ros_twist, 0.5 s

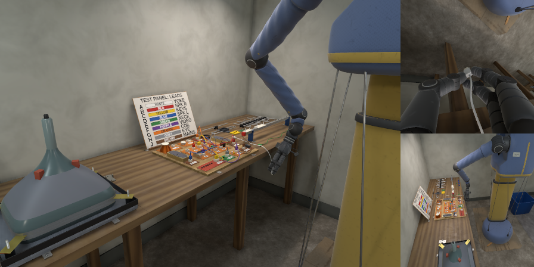R -199 -583 612, 46 -16 -87, 79 53 31, 0, tips 0 -13 175, 15 17 178, -15 2 175. Base. Camera 953 210 1232, -59 -75 -29, -79 61 0

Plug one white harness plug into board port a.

twist: {linear: {x: 0.001, y: 0.019, z: 0.181}, angular: {x: -0.05, y: 0.11, z: 0.27}}
gripper: {position: 0.000}
thumb: {thumb_x: 0.000, thumb_y: 0.000, thumb_z: 0.000}
index: {index_x: 0.000, index_y: -0.002, index_z: 0.000}
middle: {middle_x: 0.000, middle_y: 0.000, middle_z: 0.000}
cmd_vel: {linear: {x: 0.000, y: 0.000}, angular: {z: 0.000}}
